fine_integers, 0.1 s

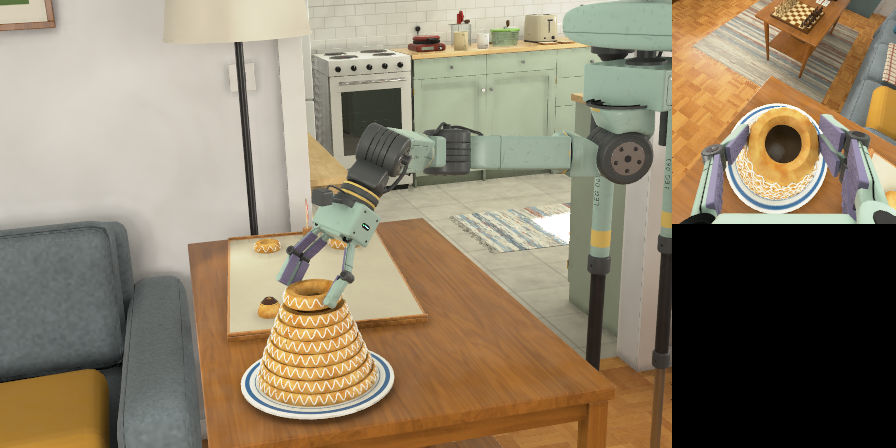R 999 87 165, 63 7 -77, 22 -97 9, 85. Base. Camera 1523 1100 614, -47 -83 -29, -86 51 -5
99905,8676,16541,29251,3762,10501,8493,0,0,0

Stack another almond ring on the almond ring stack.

99852,8544,16242,29252,3758,10498,8322,-7,3,0
